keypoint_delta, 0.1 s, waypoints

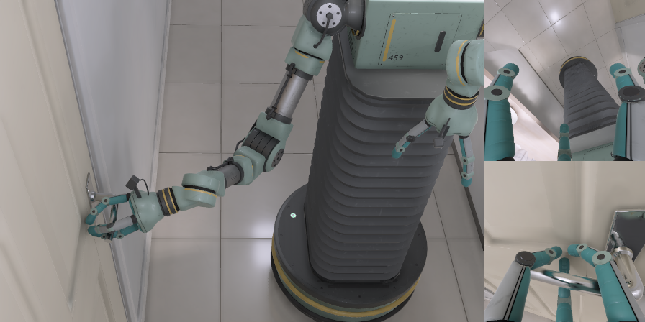R -283 1171 808, -94 20 -28, -11 58 80, 12, tips 0 -13 146, 14 6 147, -11 6 146. L 420 978 869, 0 100 0, -100 0 -2, 142, tips 0 82 147, 71 -41 147, -71 -41 147. Camera 2186, 2 76 65, 100 -3 0

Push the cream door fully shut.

R498498500499497496498502504t500501500i506501502m500500500 L499500500500500500500500500
